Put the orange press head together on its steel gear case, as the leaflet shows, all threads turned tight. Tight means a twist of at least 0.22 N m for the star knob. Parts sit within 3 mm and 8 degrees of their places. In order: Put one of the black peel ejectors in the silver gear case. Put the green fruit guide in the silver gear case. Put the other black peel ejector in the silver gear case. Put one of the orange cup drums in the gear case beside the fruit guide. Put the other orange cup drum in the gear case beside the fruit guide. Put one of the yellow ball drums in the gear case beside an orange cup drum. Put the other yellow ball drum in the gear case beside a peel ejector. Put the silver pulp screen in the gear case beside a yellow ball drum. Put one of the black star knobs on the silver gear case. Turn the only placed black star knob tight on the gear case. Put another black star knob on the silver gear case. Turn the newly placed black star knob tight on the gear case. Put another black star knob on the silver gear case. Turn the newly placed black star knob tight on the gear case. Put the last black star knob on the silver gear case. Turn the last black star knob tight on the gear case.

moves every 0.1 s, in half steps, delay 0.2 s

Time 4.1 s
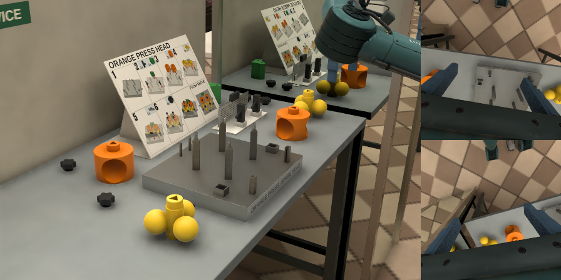C523 R642570596500600501441501419110e706528635 L576584550500600500441500419110e557544480

hold
R500506500 L500506500
R500518500e500518500 L500518500e500518500
R500534500e500536500 L500534500e500534500
R500546500e500544500 L500546500e500544500
R500552500e500546503 L500552500e498548499
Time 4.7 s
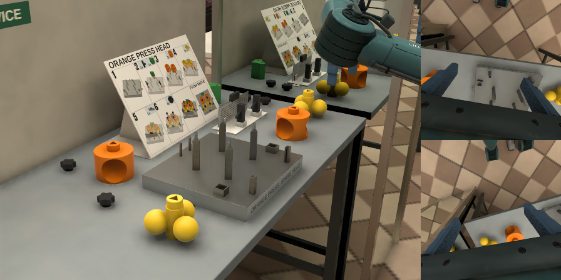C523 R642573596500600501441500419110e706530635 L576587550500600500441500419110e557546480

R500548500e500544503 L500548500e498544499
R500538500e500540500 L500540500e500540500
R500538500e500538500 L500538500e500540500
R500534500e501536498 L500534500e502536501
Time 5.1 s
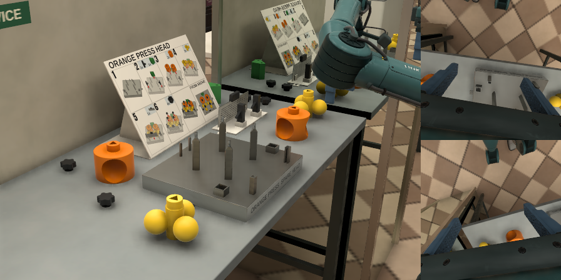C523 R642585596500600501441500419110e706542636 L576599550500600500441500419110e556558480

R500520500e501528496 L500520500e502526501
R500506500
hold
hold
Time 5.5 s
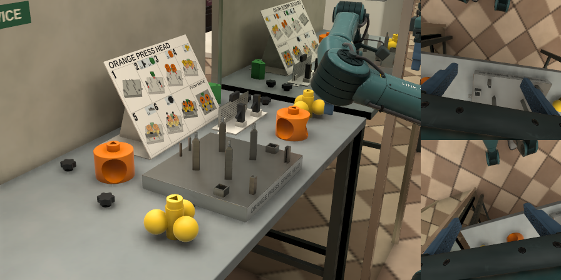C523 R642589596500600501441501419110e706548635 L576604550500600500441500419110e557564480

hold
hold
R476516506
R451532513 L500500500
R433544519
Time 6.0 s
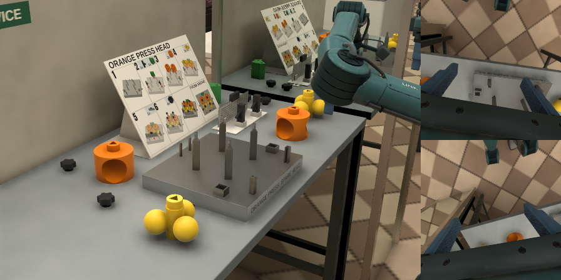C523 R642589596500600501441501419110e706548635 L576603550500600500441500419110e557564480

R426550521
R422552523500500500500e439508500
R424552521e439508497
R433544519499500502500e447510497
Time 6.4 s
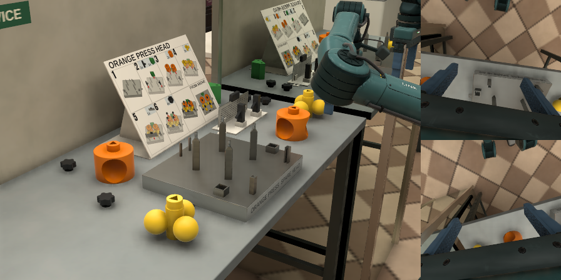C523 R628598600500600501441501419110e695549636 L576603550500600500441500419110e557564480

R447534515
R472518508
hold
R500500500
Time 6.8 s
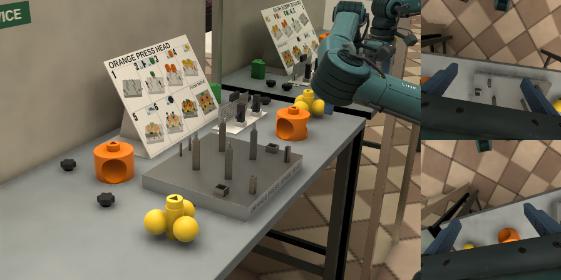C523 R614608604500600500441500419110e683551636 L576603550500600500441500419110e557564480

hold
hold
B506500506
B517501515
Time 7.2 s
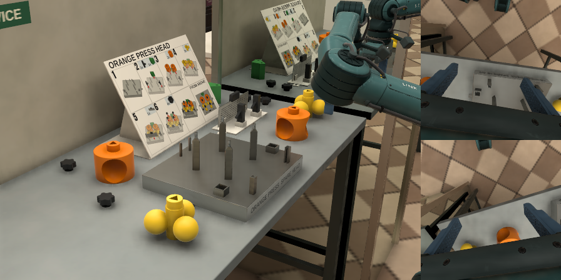C523 R613608604500600500441500419110e682552636 L576603550500600500441500419110e557564480

B529503526
B539505536
B548506544
B555506551
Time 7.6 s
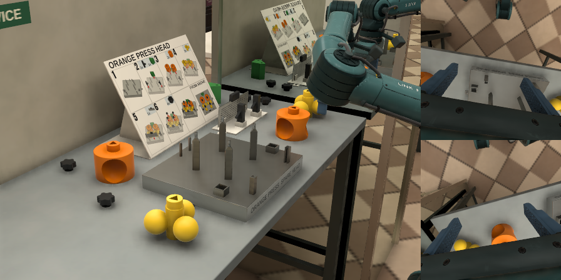C523 R604608605499600500445499417110e672552640 L569603550499600500445500417110e553564478

B560507555
B564508558
B563508558
B561508557
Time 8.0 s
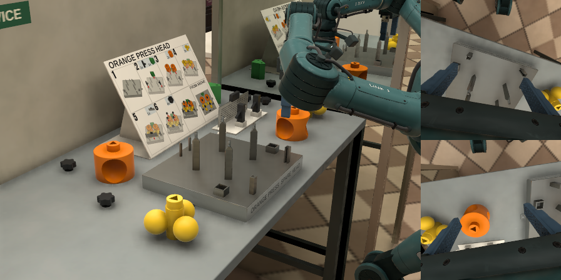C523 R570608604500600500458500409110e632552649 L544603544500600500458500409110e539564471

B559508555
B552506548
B544505542
B536504534
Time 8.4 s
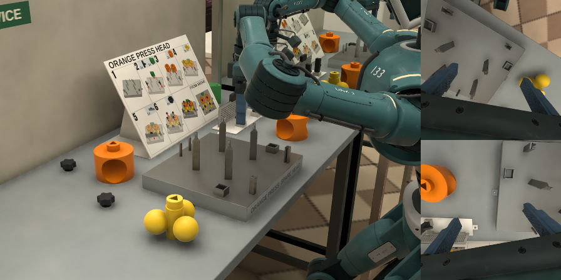C523 R531608597500600500474500403110e584552652 L516603533500600500475500403110e524564461

B526503524
B513501512
hold
hold
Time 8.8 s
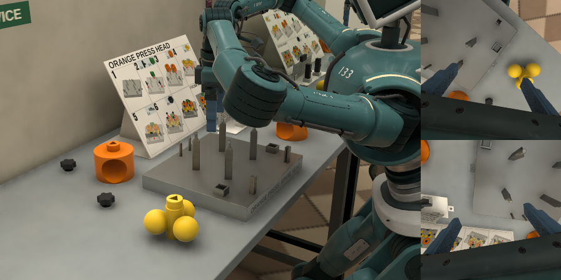C523 R508609589500600500485500401110e556552649 L500604524500600500485500401110e516564453

hold
hold
hold
hold
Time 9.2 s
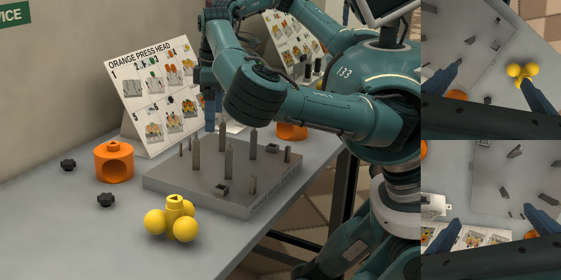C523 R508608589500600500485500401110e555552649 L500603524500600500486500401110e516564453

R508512531500506500460 L483502474
R516524564500512500460 L465506446
R523530586500516500460 L454510428
R527534594500518500460e565532556 L450510420
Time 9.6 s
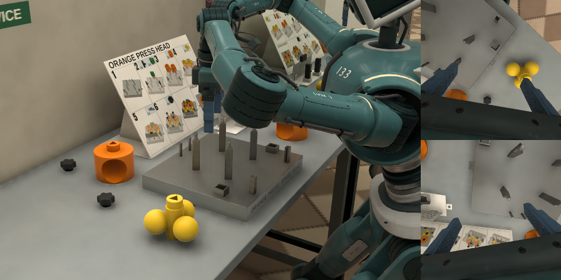C523 R508609591500600500484500401106e556553651 L499604522500600500485500401110e516564451

R526536599501520498460 L446510416
R527536600501520498462 L444510412
R527536600501518498500 L444510415e524514463
R527536600501518498500 L446508419e522506471
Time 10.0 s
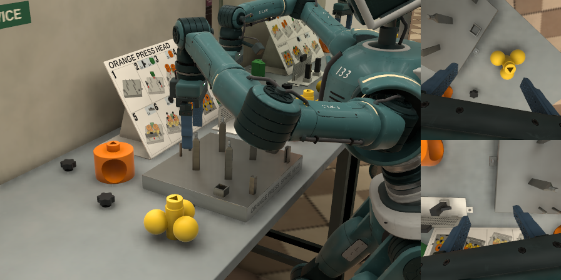C523 R513616612500600500470499404070e570560664 L488606505500600500486500401110e521569441

R527536600500520500500 L454506428
R527534597502520501500 L465506443
R523530586503516500500 L479504469
R518524568501512498500
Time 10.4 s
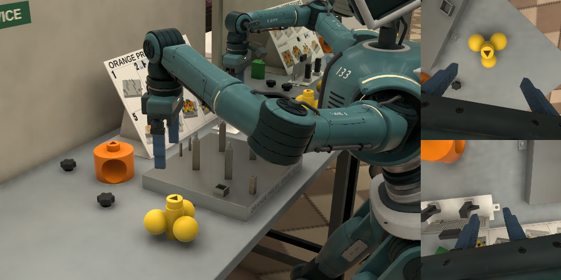C523 R520625637500600499455499411041e589575673 L475608485501600500486500401110e526572433

R510514538501508498500 L500500500
hold
hold
R498498499
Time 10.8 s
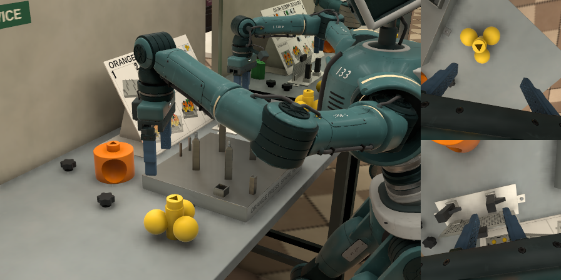C523 R523629649500600500448500414041e595579674 L474608483500600500486500401110e526573433

hold
hold
R498518499
R498536496
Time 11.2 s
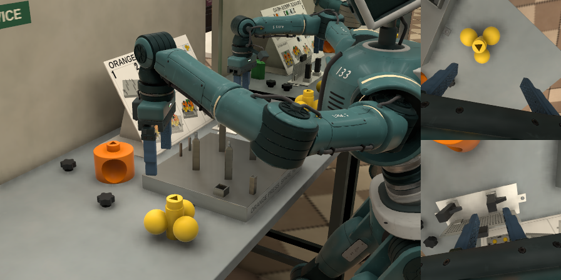C523 R523629649500600500448500415041e594579674 L474608483500600500486500401110e526573433

R500540497
R500538500
R502536501
R500532500
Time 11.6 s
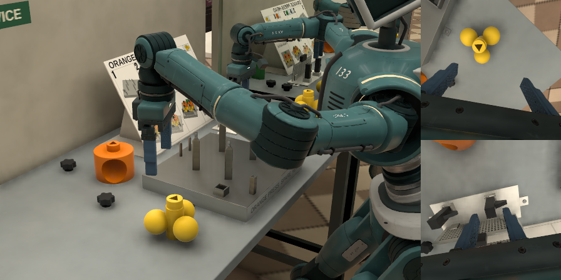C523 R522636648500600500448500414041e594580674 L474608483500600500486500401110e526573433

R500518500
R500506500
hold
R500500500500500500460
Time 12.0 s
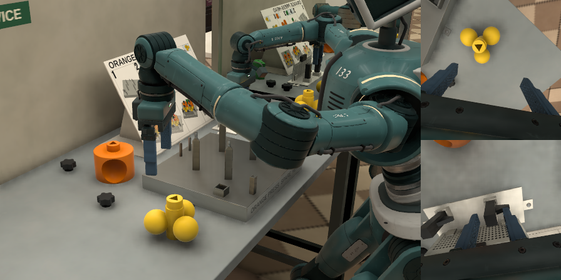C523 R522642648500600500448500414041e594581675 L474608483500600500486500401110e526573433

hold
hold
hold
hold
hold
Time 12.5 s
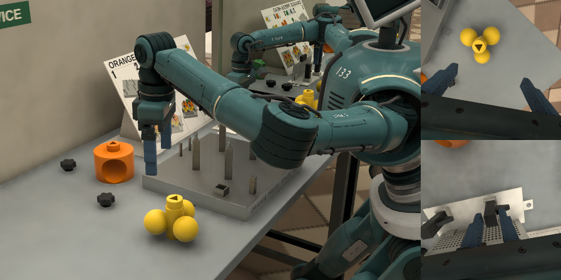C523 R522642648500600500448500414023e594581675 L474608483500600500486500401110e526573433

hold
hold
R500472500
R501442498500502500500
R501426493500506500500
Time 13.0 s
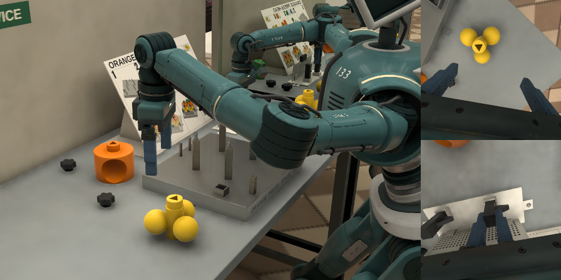C523 R522641648500600500448500414017e594581675 L474608483500600500486500401110e526573433

R502424483500512500500
R507432461500526500500
R512444437500540500500
R515466418500552500500e475468492
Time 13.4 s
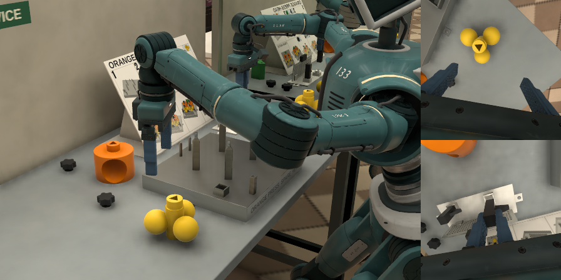C523 R523625646499600500442500419017e594579674 L474608483500600500486500401110e526573433

R516486408498562499500e469464489
R519496405498566499500
R521500402500566500500
R523500401500564500500
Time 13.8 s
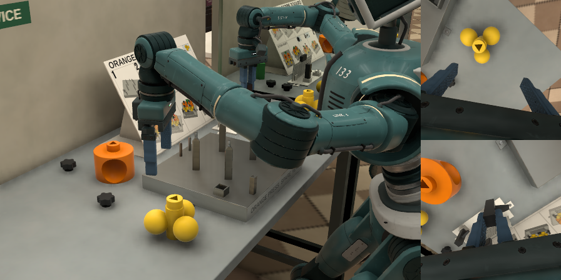C523 R527619627500600500414500450017e589572673 L474608483500600500486500401110e526572433

R524500402497564500500e453452472
R530500401497566500500e451448465
R533498401499566502500e444446457
R534498400499564502500e442444447
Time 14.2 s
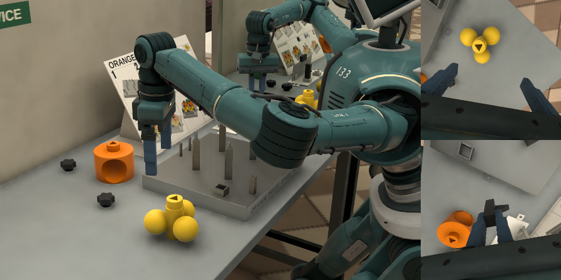C523 R533619605500600501400500497017e578563668 L474608483500600500486500401110e526572433

R537498400497564500500e444438436
R538498401498564499500e445434423
R537498400497564500500e448434413
R525500400497564500500e456438404
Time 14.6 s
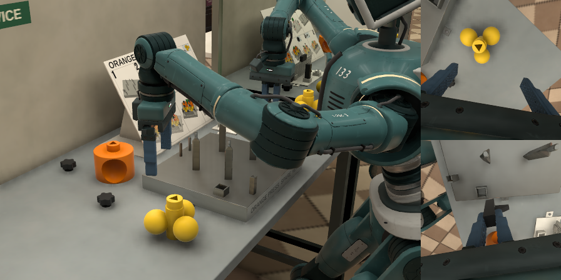C523 R541619584499600501411499545017e566550656 L474608483500600500486500401110e526573433

R513498403497566500500e461444395
R494498403497566500500e467454395
R477498404497566500500e471464396
R455498411498564499500e476478402
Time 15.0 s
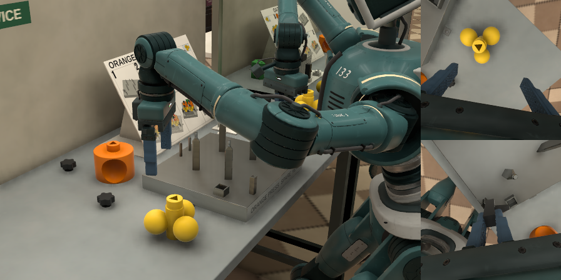C523 R546619563499600501443499582017e555536635 L474608483500600500486500401110e526572433

R439498415498562499500e476488408
R426498423497558500500
R420500431497556500500
R416500435499554502500
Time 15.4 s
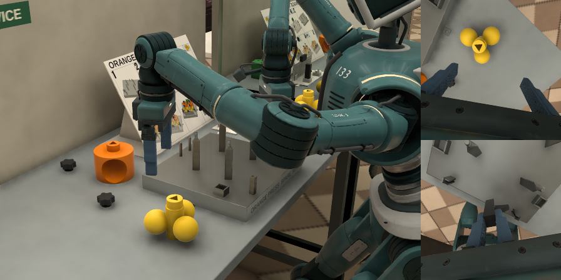C523 R535619544500600501488499599017e549531612 L474608483500600500486500401110e526572433

R413500435500552500500
R415500437500552500500
R418502439499550502500
R439516455499536502500
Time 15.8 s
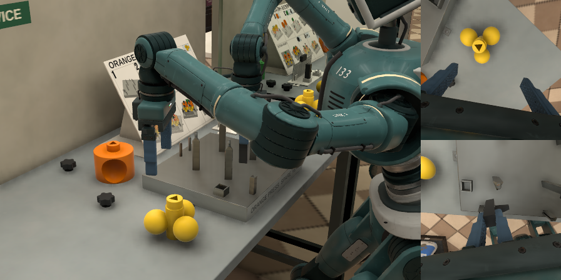C523 R517619529501600500528500596017e544534596 L474608483500600500486500401110e526572433

R464530474500522500500
R479524487500512503500
R490512496
R497504500500500500500e493508505
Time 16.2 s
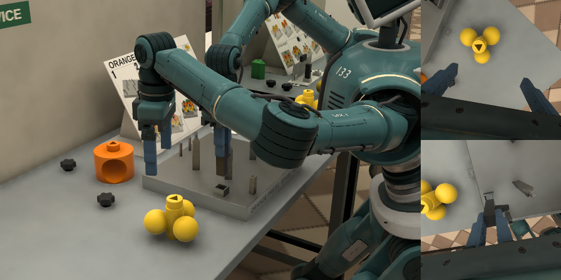C523 R506623520501600500551500586017e539541584 L474608483500600500486500401110e526572433

hold
hold
hold
hold
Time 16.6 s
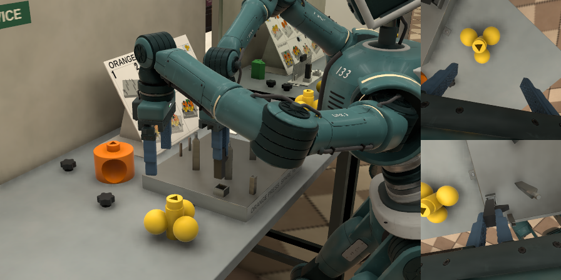C523 R505624520500600500551500586017e538543583 L474608483500600500486500401110e526572433

hold
R504510498500502503500
R510520495e496506499
R508524497500502503500e490514502
R503524500e489516504
R500524500e490514499
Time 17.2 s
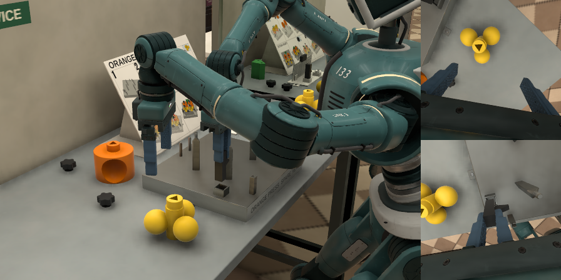C523 R506626520499600500552500585017e538543583 L474608483500600500486500401110e526572433

R498522499e491512498
R500524500e491514498
R500526500e489518501
R500516500e492512501
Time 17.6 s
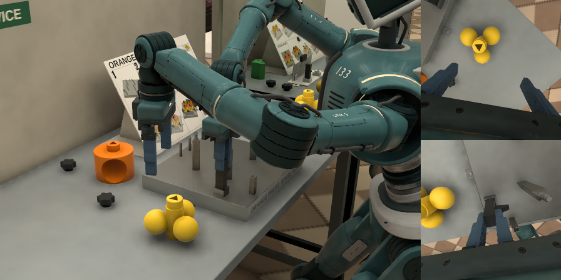C523 R506631520498600500553501585017e536546583 L474608483500600500486500401110e526572433

hold
hold
hold
R500502500500500500518
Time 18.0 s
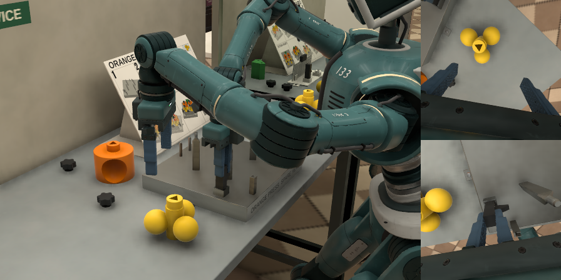C523 R506635520498600500553501585017e534548583 L474608483500600500486500401110e526572433

hold
hold
hold
hold
hold
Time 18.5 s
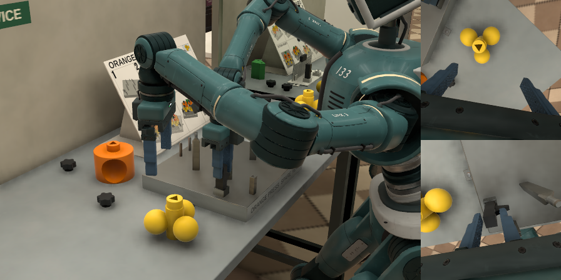C523 R506635520498600500553501585035e534548583 L474608483500600500486500401110e526572433

R500484500
R500454500
R499430502500498500540
R500422503500498500540
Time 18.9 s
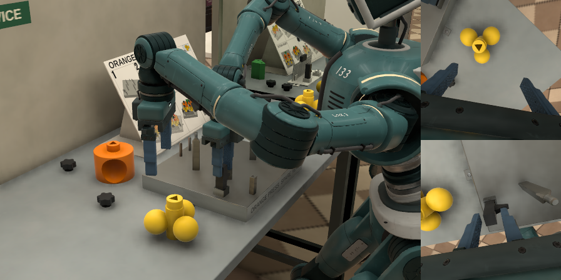C523 R507632520498600500553501585035e534548584 L474608483500600500486500401110e526572433

R501420511500496500540
R500420524500492500540
R503426545500484500540
R506442569500476500532
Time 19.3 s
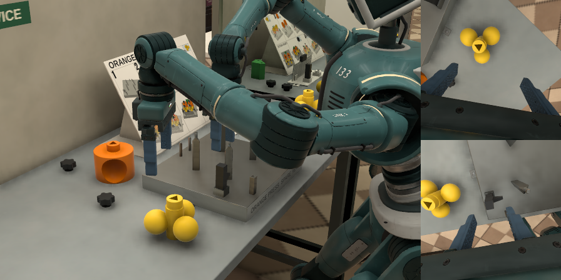C523 R507615521498600500550501586057e538541587 L474608483500600500486500401110e526572433

R508462586500470500500
R508482597500466500500
R509496603501462498500
R511502607501462498500
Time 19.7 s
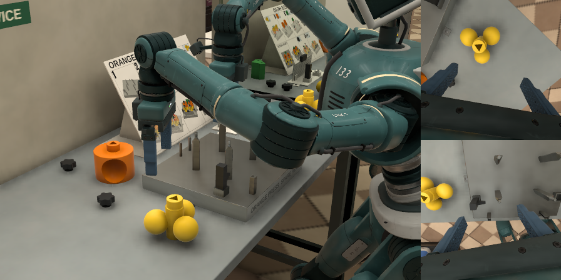C523 R508604537498600499532501595093e542536602 L474608483500600500486500401110e526572433

R511502607500462500500
R511502607500462500500e534516593
R512502605503462500500
R512500605503462500500
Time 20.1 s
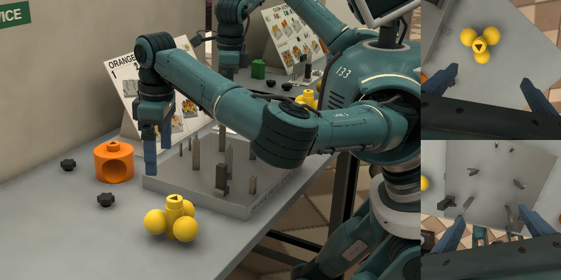C523 R510603561498600499503501600094e546538625 L474608483500600500486500401110e526572433

R513500607501464498500
R515502605501464498500
R518502605500462500500
R519502606500462500500e563540568
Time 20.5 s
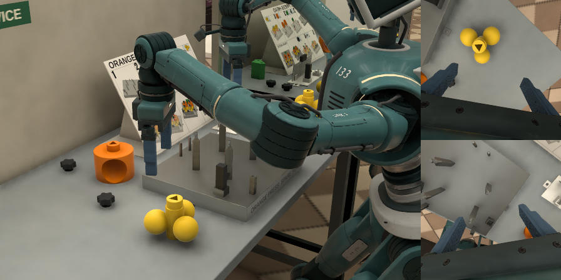C523 R513603584499600499475501597094e556544645 L474608483500600500486500401110e526572433

R520502605501462498500e564538558
R522500603503462500500e563542552
R520500605503462500500e562546548
R518500605501464498500e558546540
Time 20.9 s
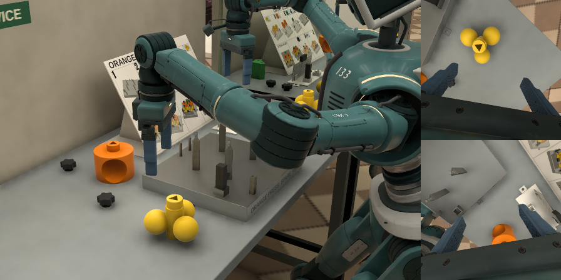C523 R517604608499600499448501585094e570554661 L474608483500600500486500401110e526573433

R512502605501464498500e553542530
R506502606500462500500
R501500606500462500500
R496500605503462500500
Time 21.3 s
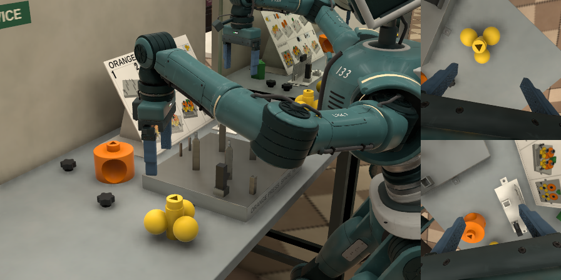C523 R521604631499600499426500567094e583564670 L474608483500600500486500401110e526572433

R489500604503462500500
R481500605501462498500
R474500607500464500500
R467500606502462501500e481486494
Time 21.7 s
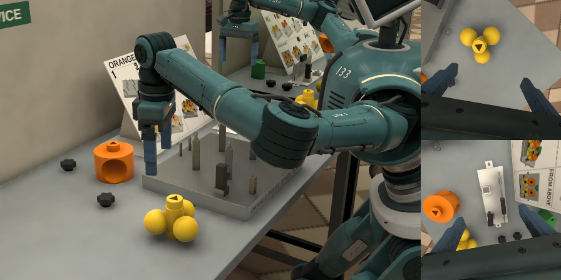C523 R519604654500600499409500542094e590571673 L474608483500600500486500401110e526572433

R463500603502462501500
R459498605502462501500
R456504602502464501500
R456508602502464501500
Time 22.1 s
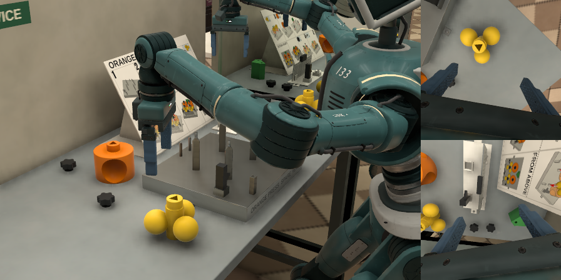C523 R512604677500600498401500515094e586570672 L474608483500600500486500401110e526572433

R459520594502466501500
R465542581503470503500
R472564563504476501500
R480584541504486501500
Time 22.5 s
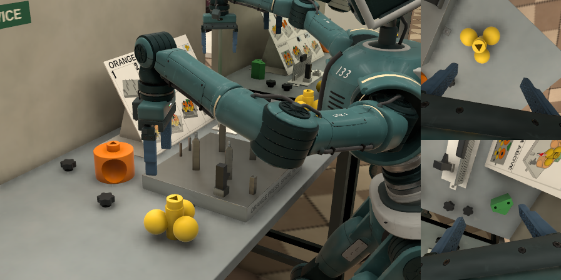C523 R504607699500600498401500488094e572568667 L474608483500600500486500401110e526572433

R486594522502494501500
R492586509502498501500
R496564502
R498530499
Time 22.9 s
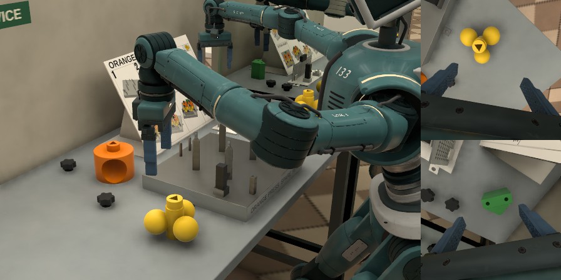C523 R500626707500600499402500478094e562575664 L474608483500600500486500401110e526572433

R498506499
hold
hold
R502468501500504500478
R506438500500512500500
